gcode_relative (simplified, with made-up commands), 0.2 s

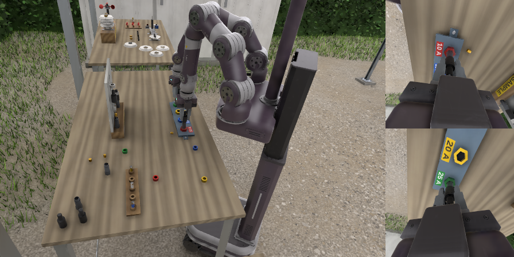R 445 -131 88, 0 0 -100, 42 91 0, 24. L 312 63 91, 2 0 -100, 81 59 1, 23. Base. Camera -90 1066 815, 27 -76 -59, -92 -38 8

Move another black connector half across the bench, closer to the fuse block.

T1 G91 G1 X0.2 Y0.2 Z3.7 A0.0 B0.0 C0.0 S13.7
T2 G91 G1 X0.0 Y0.0 Z6.7 A0.0 B0.0 C0.0 S1.3
